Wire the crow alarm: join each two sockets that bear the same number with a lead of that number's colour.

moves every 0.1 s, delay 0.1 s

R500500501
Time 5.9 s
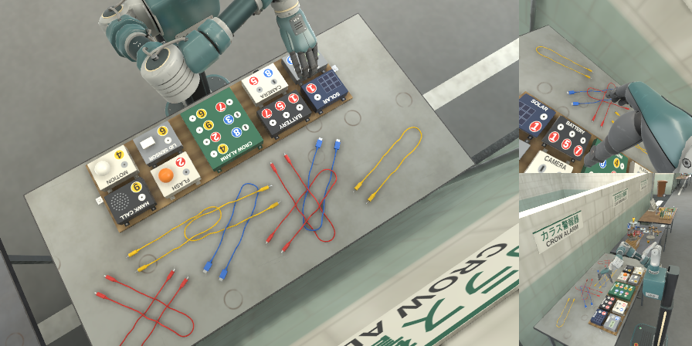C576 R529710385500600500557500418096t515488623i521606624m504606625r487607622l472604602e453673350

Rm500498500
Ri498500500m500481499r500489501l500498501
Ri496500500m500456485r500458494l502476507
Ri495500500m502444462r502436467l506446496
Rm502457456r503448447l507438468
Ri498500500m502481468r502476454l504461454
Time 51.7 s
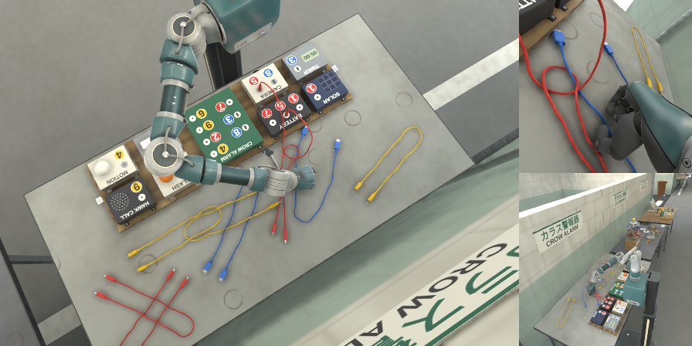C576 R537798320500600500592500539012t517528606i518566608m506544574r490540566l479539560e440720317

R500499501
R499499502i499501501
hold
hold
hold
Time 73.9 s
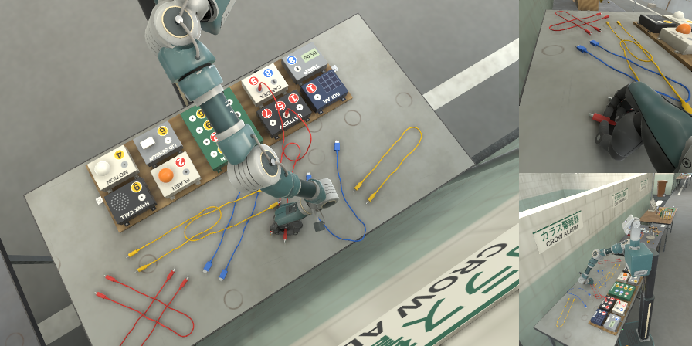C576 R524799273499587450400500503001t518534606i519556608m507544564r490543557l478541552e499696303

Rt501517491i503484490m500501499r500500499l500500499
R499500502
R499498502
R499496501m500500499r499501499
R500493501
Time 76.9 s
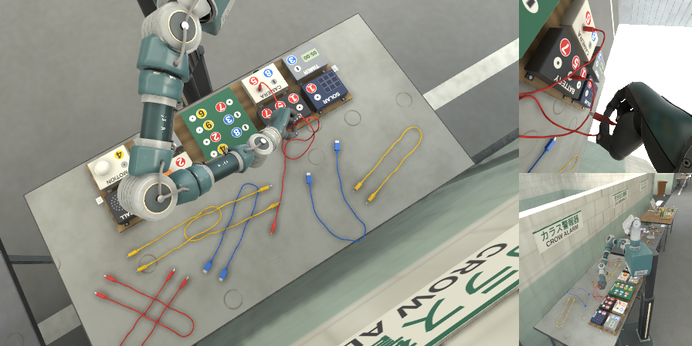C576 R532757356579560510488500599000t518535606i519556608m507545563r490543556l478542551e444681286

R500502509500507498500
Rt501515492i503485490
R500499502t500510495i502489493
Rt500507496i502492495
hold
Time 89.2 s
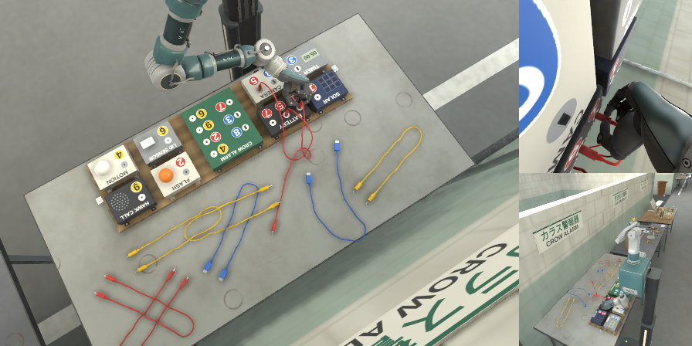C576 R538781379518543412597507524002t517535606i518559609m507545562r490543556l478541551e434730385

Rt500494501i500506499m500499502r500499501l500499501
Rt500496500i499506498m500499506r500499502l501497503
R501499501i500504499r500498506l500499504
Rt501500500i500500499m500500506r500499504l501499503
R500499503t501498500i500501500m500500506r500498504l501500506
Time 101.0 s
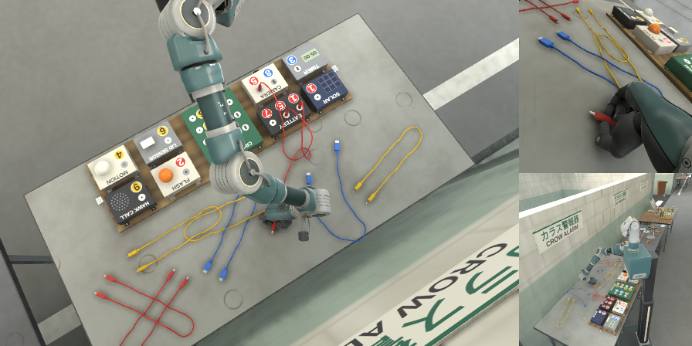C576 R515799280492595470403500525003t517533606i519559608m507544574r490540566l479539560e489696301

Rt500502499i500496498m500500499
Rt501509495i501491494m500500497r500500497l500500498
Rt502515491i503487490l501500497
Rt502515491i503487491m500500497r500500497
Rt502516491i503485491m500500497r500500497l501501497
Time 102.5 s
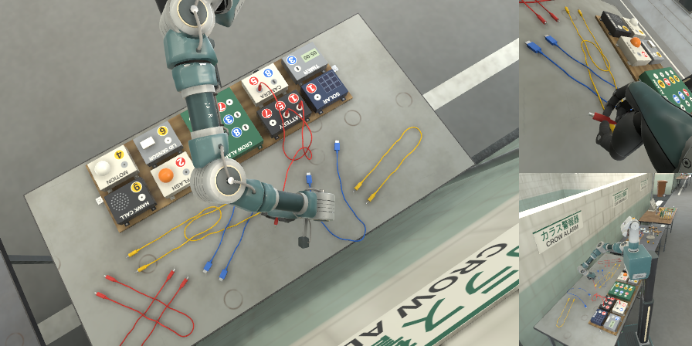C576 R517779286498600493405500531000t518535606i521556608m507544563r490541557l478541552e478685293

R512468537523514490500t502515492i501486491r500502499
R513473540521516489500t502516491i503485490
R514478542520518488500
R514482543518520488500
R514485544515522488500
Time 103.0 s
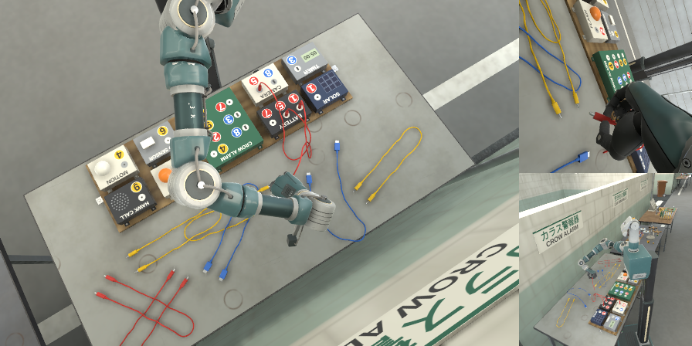C576 R524763306520593530416500555000t517535606i519555608m507545563r490543556l478542551e466680291

R514488543513523487500
R512491538510521489500
R506495523506513494500
hold
R500501501501501499500
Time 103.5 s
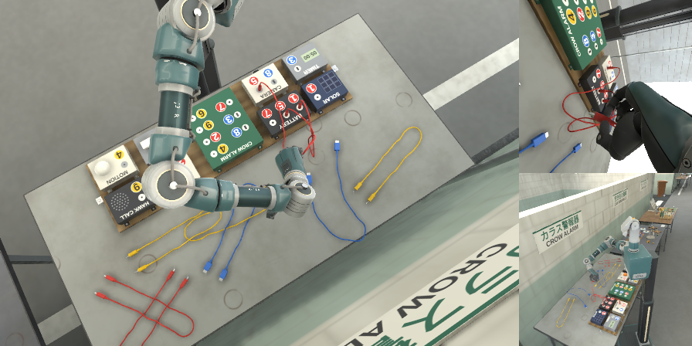C576 R531756325548580536440500580000t517535606i519555608m507545563r490543556l478542551e454678291

R500501501
hold
hold
hold
R499500502
R499501502
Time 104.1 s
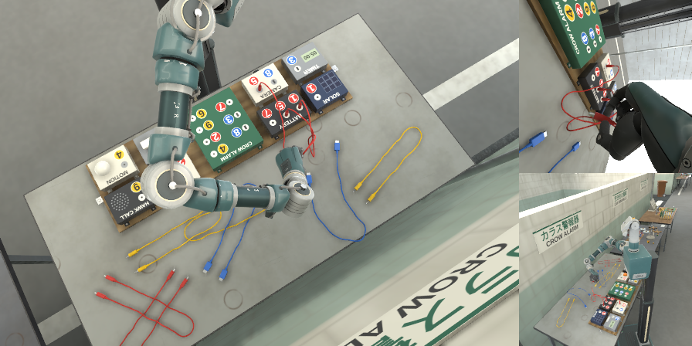C576 R531757325549579537441500580000t517535606i519555608m507545563r490543556l478542551e454678291

hold
hold
hold
B500502500
B499512500
B498528500
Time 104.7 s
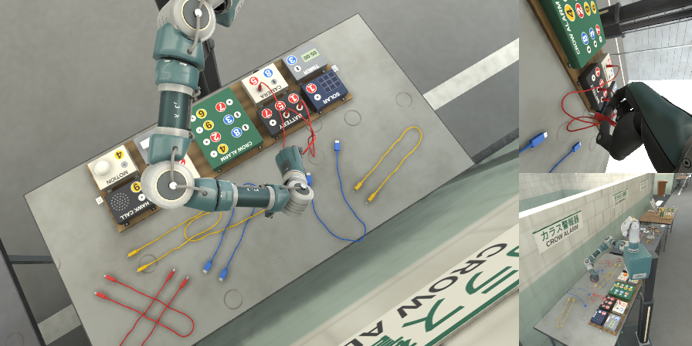C576 R531757326549579537441500580000t517535606i519555608m507545563r490543556l478542551e454679291

B497543500
B497548500
B497542500
B498528499
hold
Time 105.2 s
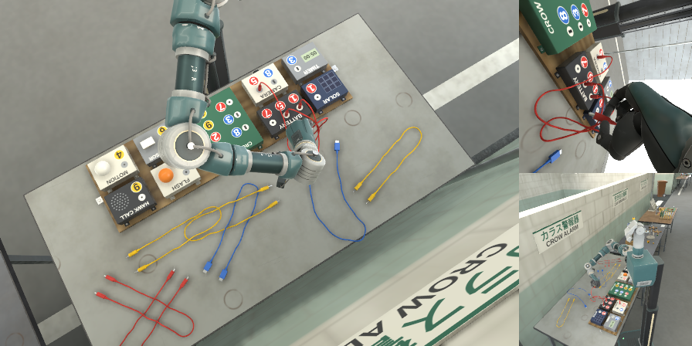C576 R540757348549579536440500580000t517535606i519555608m507545563r490543556l478542551e461679310

hold
hold
hold
R501498506
hold
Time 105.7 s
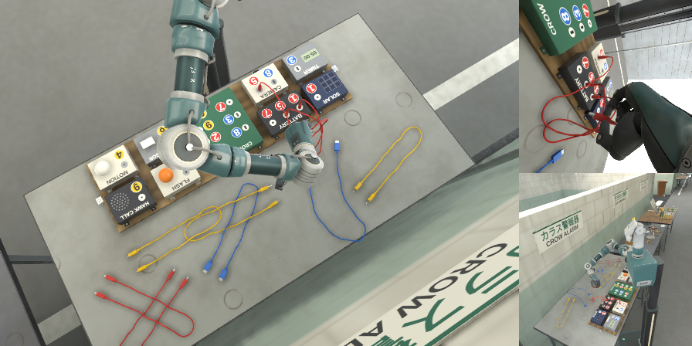C576 R539757345549579537441499581000t517535606i519555608m507545563r490543556l478542551e461679312

hold
hold
hold
hold
hold
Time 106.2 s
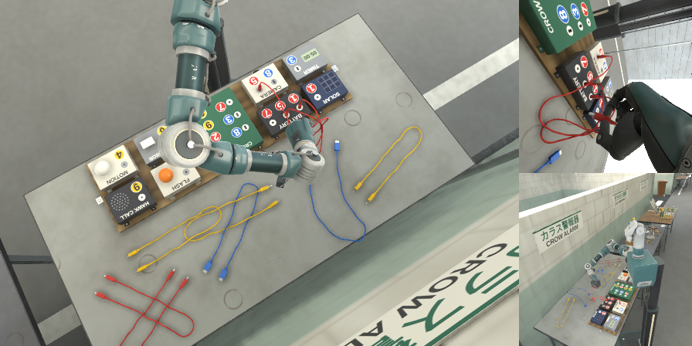C576 R539757346549579536441500581000t517535606i519555608m507545563r490543556l478542551e462679312

R505498518502510495500
R511497533505520491500
R511497539505525489500
R511498538503526489500t503516491
R512500536502526490500
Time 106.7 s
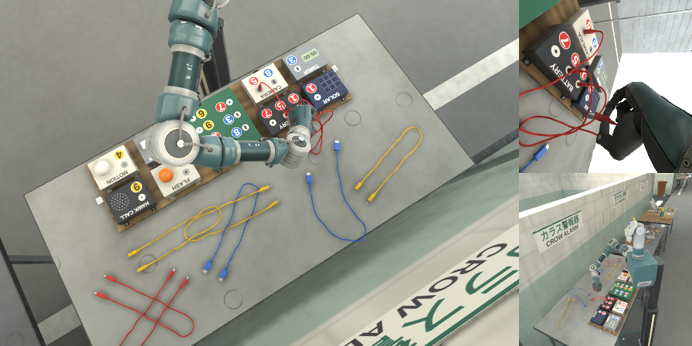C576 R544756358567570524466500594000t517535606i519555608m507545563r490543556l478542551e455678313

R512502535502526491500
R511504534501527492500
R510506533499527493500
R510507532498527493500
R511508531498528494500
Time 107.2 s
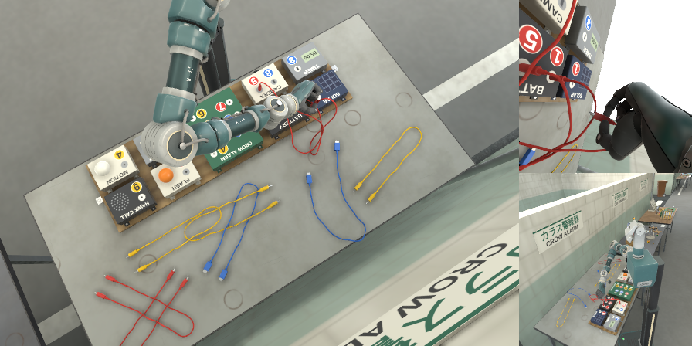C576 R550758374580560489513501599000t518535606i519555608m507545563r490543556l478542551e453683314

R510511530499528495500e509553521
R509513528498528495500e510558528
R507516524498528496500
R507518521498528497500
R506521518498528497500
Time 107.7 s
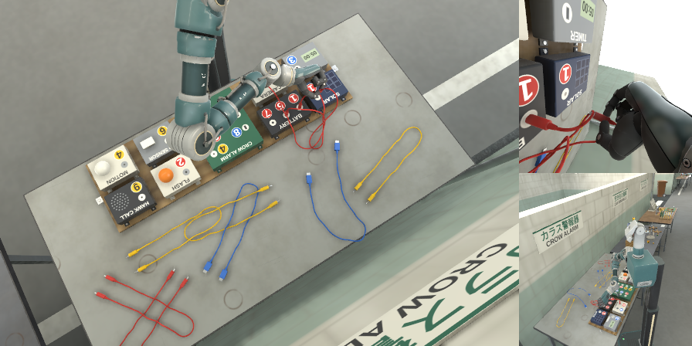C576 R554765386568553449560500580000t518535606i519555608m507545563r490543556l478542551e459710326

R504523514497526498500
R502521510498520499500
R501518506499513499500
R500511502t502517491i503484490
R499504501500502500500
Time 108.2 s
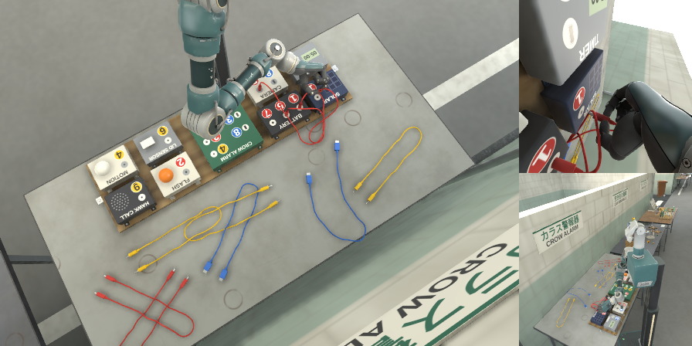C576 R555776390546550427585500553000t518535606i519555608m507545563r490543556l478542551e463730348

R500500501e503500498
hold
hold
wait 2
R500500501
R500500500
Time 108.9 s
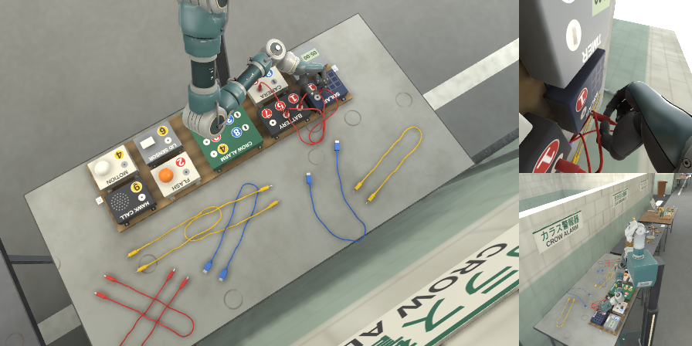C576 R555776390545550426585500553000t517535606i519555608m507545563r490543556l478542551e464731348

hold
hold
hold
R503503500495499500500t503519488i504482487
R506505499491499501500t503520488i504481487
R505504499493500501500
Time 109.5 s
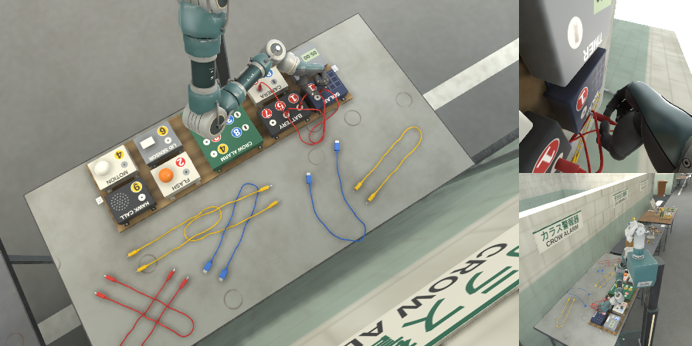C576 R555776389546548425585502553000t517535606i519555608m507545563r490543556l478542551e464731348

R502501500497500500500t503518489i504483488
Rt502514492i503486491m500500499r500501499l500500499
R499500501t501510496i502490495
hold
Rt501510495
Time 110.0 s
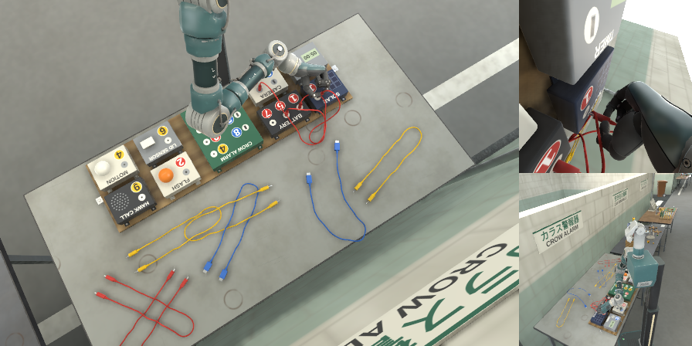C576 R557777388546544423585506553000t517535606i519555608m507545562r490544555l478542550e466732350

hold
hold
R499499501505501497500
R498499501509501493500
R498499500511501492500
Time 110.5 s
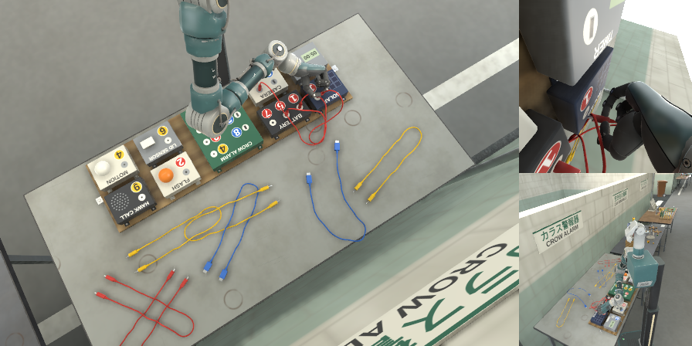C576 R557777389546545424585503553000t516535607i522555609m507545562r490544555l478542550e465732349

R499500500510501493500
R500499500507501495500
hold
hold
R499500502
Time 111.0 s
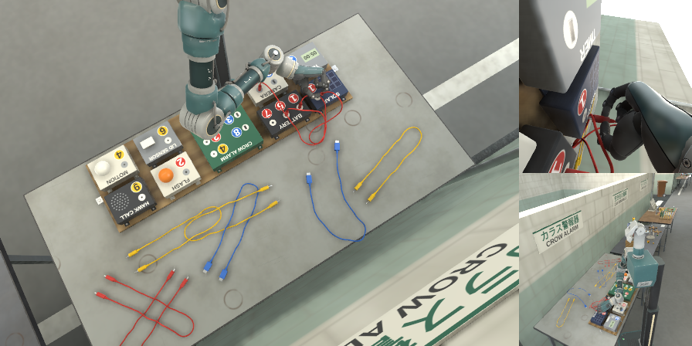C576 R556777388549551430585487550000t516535607i522555609m507545562r490544555l478542550e462731348

hold
R499501502501500499500
R500502502
R500504502501501499500
R500504502
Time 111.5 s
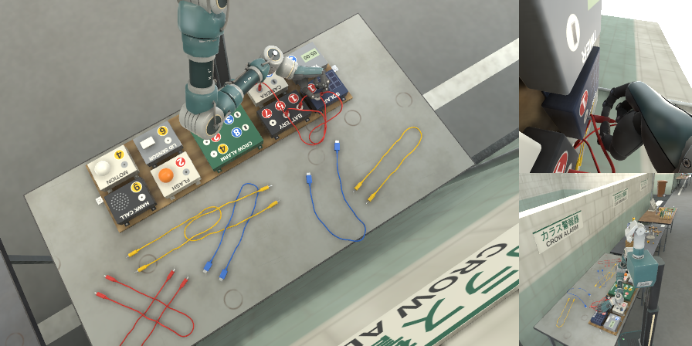C576 R556778388550551430585486550000t516535607i522555609m507545562r490544555l478542550e462731348

R500503502
hold
Rt504513493i499488493m500500501r500499501l501500501
Rt504515492i499487491
Rt504517490i500485489
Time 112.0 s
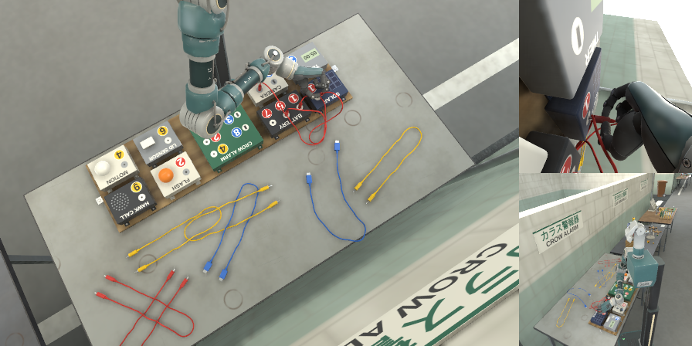C576 R556779389550552430586485549000t515535607i520555609m507545562r490543556l478542550e462731349

Rt505519489i503483488
Rt505520487i503481486
Rt505521487
hold
R500500501
R500498501
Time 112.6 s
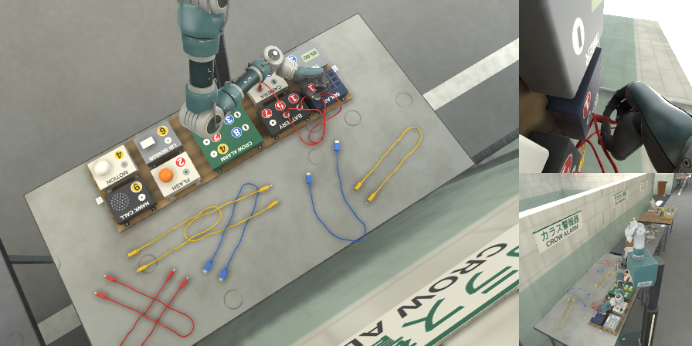C576 R556779389549552430586485549000t515535606i519555609m507545563r490543556l478542551e462731349

R500496501499500500500
R500497501496499503500t505519488i504482487
R500499501493498506500t504515492i503486491m500500499r499501499l500500499
R501499501494499505500t503511495i502490494
Re505499498
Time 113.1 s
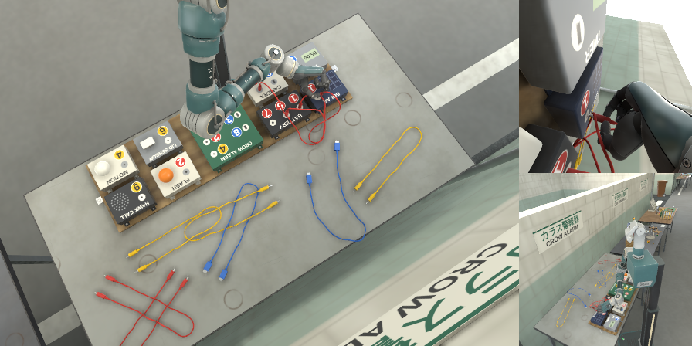C576 R556778389548550428585492551000t516535606i519555609m507545563r490543556l478542551e462731349

hold
Rl500500501
hold
R499500501
hold
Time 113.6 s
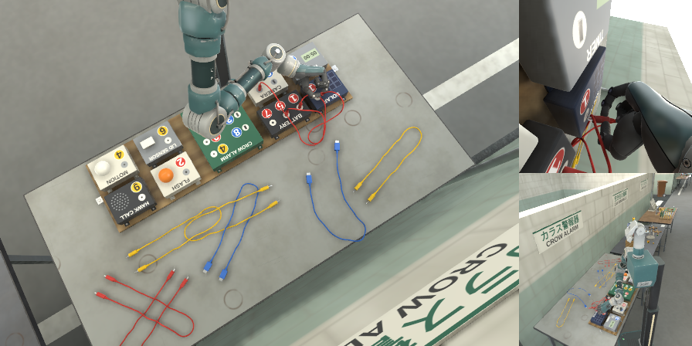C576 R556778388547549427586494552000t515535607i524554609m507545562r489544555l478542551e464731348

R499500501
hold
hold
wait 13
R500499499503500496500
R501498498506501491500
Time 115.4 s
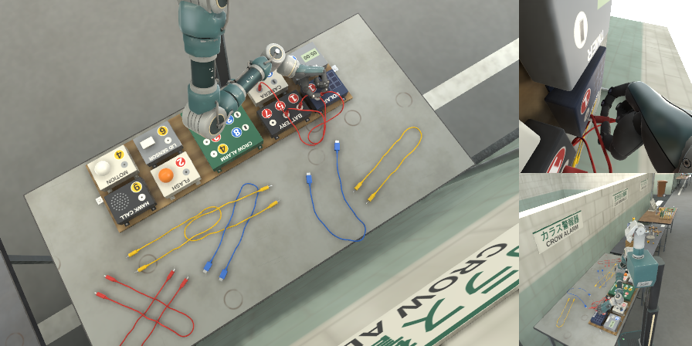C576 R556778388547549427586494552000t515535607i524554609m507545562r489544556l478542551e463731348

R502498497507501489500
R502497498507501488500
R502498498507501488500
R502498498506501489500
R501499499504500493500
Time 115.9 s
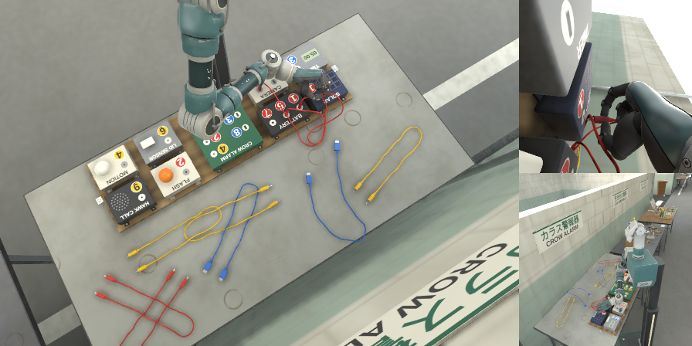C576 R558777387555548432583472548000t515535607i524554609m507545562r489544556l478542551e461730348

hold
R500500501500500500500
hold
hold
hold
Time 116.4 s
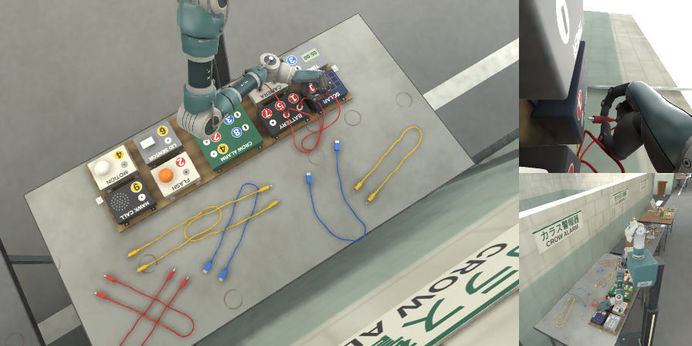C576 R558777386558548434582465546000t515535607i524554609m507545562r489544556l478542551e460730348

hold
hold
hold
R501499501
hold
R500500501
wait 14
R498502504499500503500
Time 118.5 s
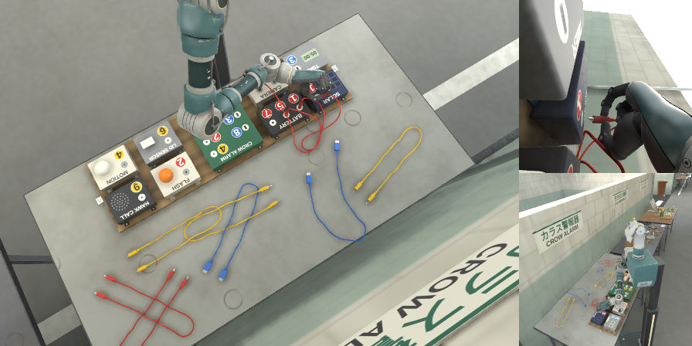C576 R558777386558548434582465546000t515535607i524554609m507545562r489544556l478542551e460730348

R497505506499499506500
R498504505499499505500
hold
hold
hold
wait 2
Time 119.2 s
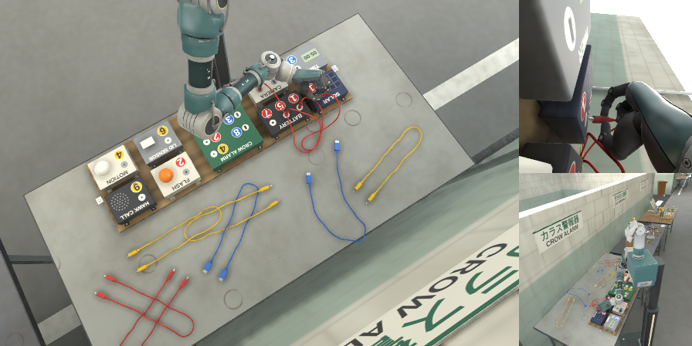C576 R557778388556550434583471547000t515535607i524554609m507545562r489544556l478542551e460730348

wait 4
R499500501501500500500
hold
R500502501
R500504501
R500503501
hold
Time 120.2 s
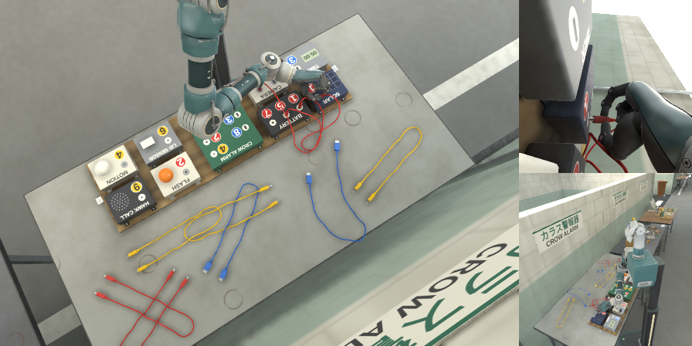C576 R558779387555551434583470547000t515536607i524554609m507545562r489544556l478542551e460730348

Rt504513493i497489493m500500501r500499500
Rt505515491i498487491
Rt505517490i499485490
R498500502t505513493i500487492
R498499504
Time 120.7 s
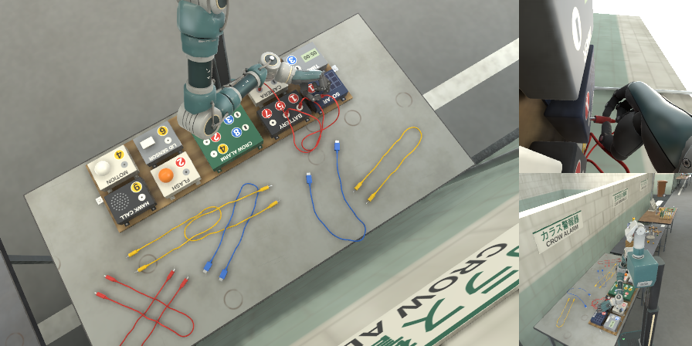C576 R557779387555551434583471547000t513536607i519555609m507545563r489543556l478542551e460730348

R497499504t506514492i503486491
R497499505499500499500
R496499505
R496499505
R496499505t504512494i502488493
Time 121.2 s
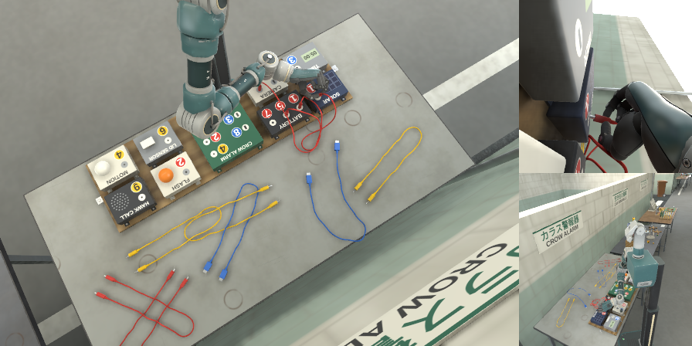C576 R556779389556550434583470548000t515535607i519555609m507545563r489543556l478542551e459731349

R496499504t503508496i502492495
R496499503499500499500t502507497i501493496
R497499503
hold
hold
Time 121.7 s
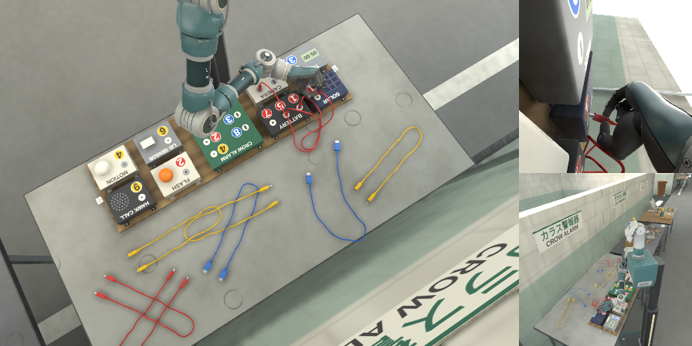C576 R554778390556549433583470548000t516535607i519555609m507545563r489543556l478542551e458731349

hold
R500499501498499503500t502510495i501490494m500500501r500500501
R500499501496498505500t503514493i503487492
R501499501495498506500i503487491
R501500501495498506500m500500499r500500499
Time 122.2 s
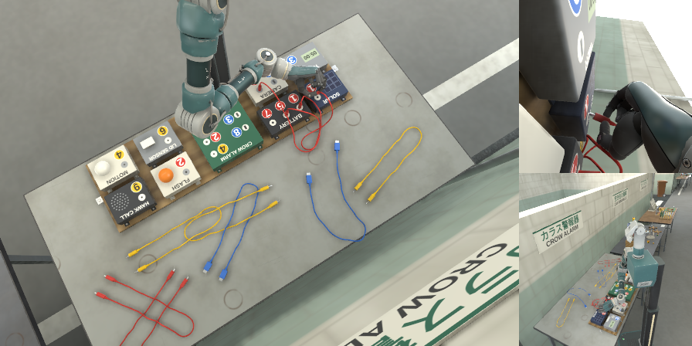C576 R554778390555549433583476550000t517535607i518555609m507545563r490543557l478542551e459731349

R501499501495497506500e505497495
R500499501495497506500
R500500501495498506500
R500500501495498506500
R500501501
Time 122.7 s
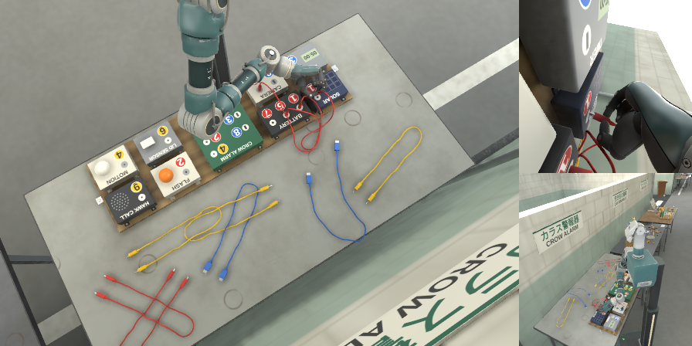C576 R554778390553549430583490556000t517535607i519555609m507545562r490543556l478542551e461730348

R499504501
R499506501
R499506501t502515492i503485491
R498507501500500501500t504517490i504483488
R497509501t504520488i504481486
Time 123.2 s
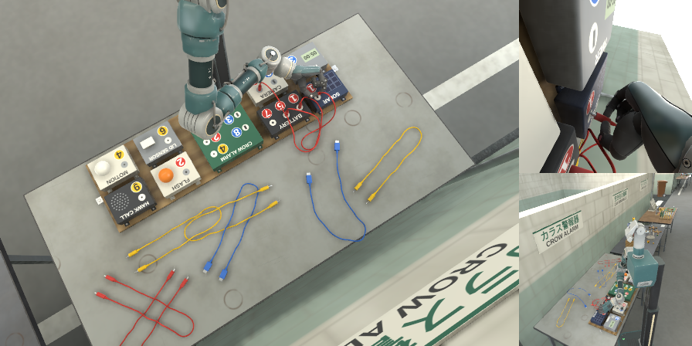C576 R555779390553548430582492556000t515536606i519555609m507545562r490543556l478542551e461730348

R497510502t505522486i505479484
R496511502t506523485i506477482
R495513502t507525483i506475480
R494513501
hold
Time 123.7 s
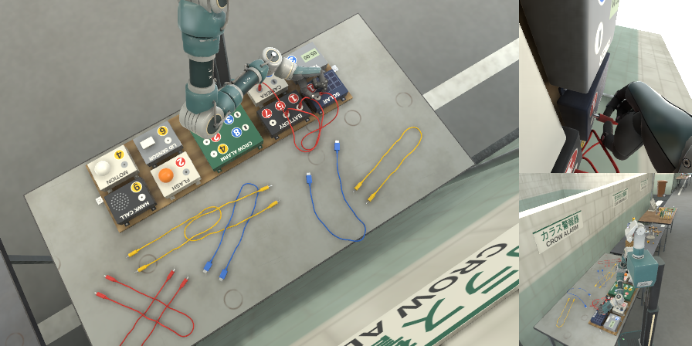C576 R556781390553548430582492556000t511538605i518556609m507545562r490543556l478542551e462731348

hold
R495506501
hold
Rt515522486i505479483
Rt514520488i504481485
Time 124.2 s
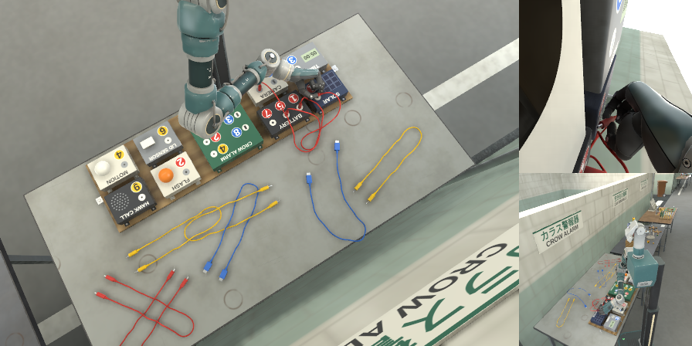C576 R554783390552549430582493556000t505539604i519552608m507545562r490543556l478542551e461731349

R500500501500500499500t514516492i503484489m500501499r500501499l500501499
R500500501501500497500t513512495i502488492
R500499502503501495500
R500499502505502494500l501500500
R500500501505502493500t514515492i503486489m500499501
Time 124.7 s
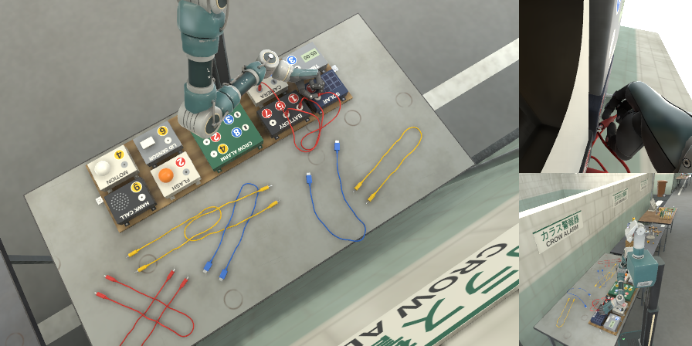C576 R554783390553549431583487555000t505539605i520551609m507546562r490544555l477543550e460731349

R501500501505502493500t514518490i503484487
R501500501505502493500t515520488i504482485
R501500501505502493500t516522486i505480483
R500500501504501494500t516524484i505479481r500500501
R500502501502501496500t517525483i506478480
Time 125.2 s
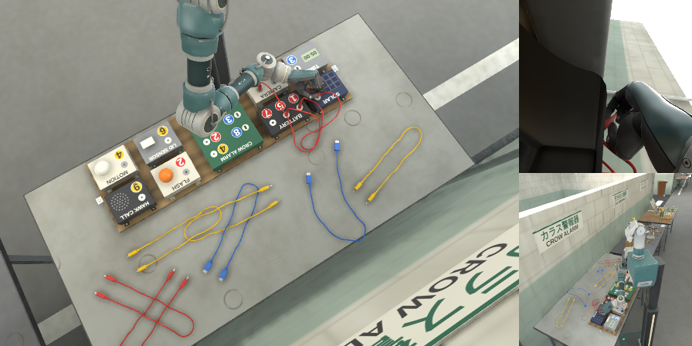C576 R554783390557549434582473550000t504539604i520550608m507545562r490544555l478542550e459731350

R500504501t517522487i505482484r500499500
R501504501t517517492i502490491m500501498r500500498l500500499
R500506501t516509498i500501501
R498506501t512505500i499503505m500500499r500501499
Rt512507498i499501504m500499501r500500501l501500501
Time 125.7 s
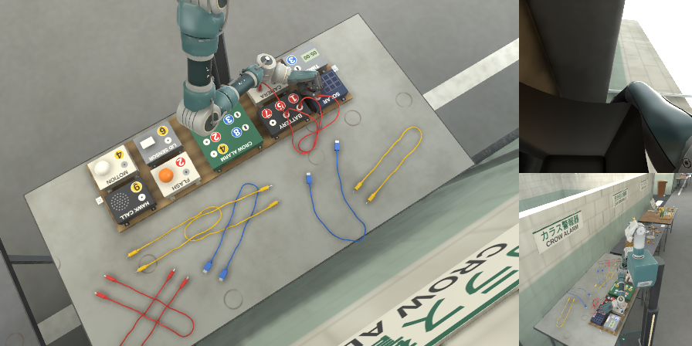C576 R555784390558548434582470549000t507553599i523534595m507546561r490544554l478542549e459732351

Rt513510496i500499502
R499506500500500500500t510490507i496517512m500499504r500498504l501498504
Rm500499507r500498506l501498505
R500506500m499499508r500498507l501498506
Rm499499507r500499506l501499505
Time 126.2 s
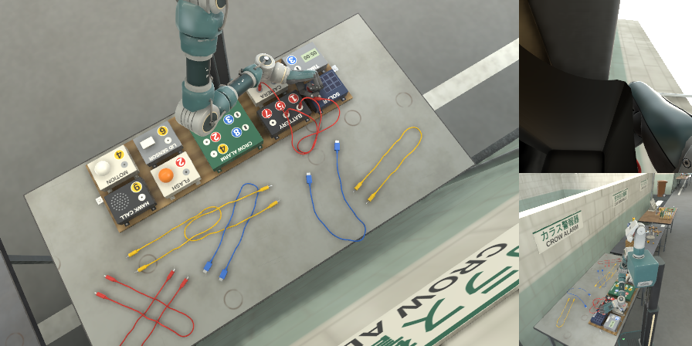C576 R554784390558549434582470549000t510548605i522541600m507544567r490542560l479540554e459732351

Rm500500505r500499504l500499504
Ri498509507r500499503
Rm500500502l500500502
hold
hold
